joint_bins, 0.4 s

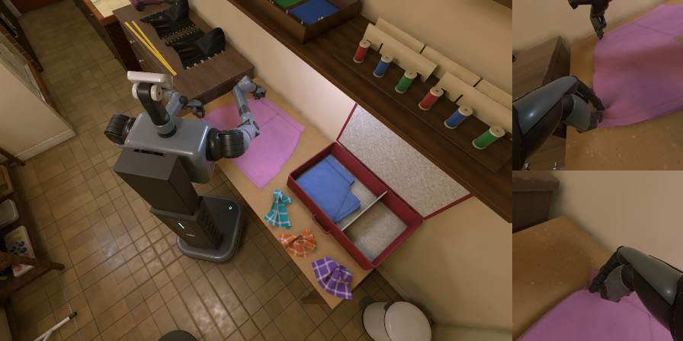R joints 44 13 -29 50 -3 -69 73, 730 -213 17, 1 0 -100, 77 -64 1, 0, tips 12 49 117, 22 33 117, 6 45 64, -14 42 56. L joints 6 12 -14 106 35 -78 -8, 513 110 16, -19 -20 -96, -82 57 5, 0, tips 15 -42 121, 24 -56 123, 6 -45 63, -14 -42 57. Torso joints 660. Base. Camera -428 -411 1218, 46 8 -88, 18 -98 0

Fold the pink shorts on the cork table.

127 129 130 136 128 122 126 0 128 128 128 128 128 128 128 128 127 128 128 128 128 128 128 132 128 125 130 0 128 127 128 128 129 128 128 128 128 128 128 128 128 128 128 128
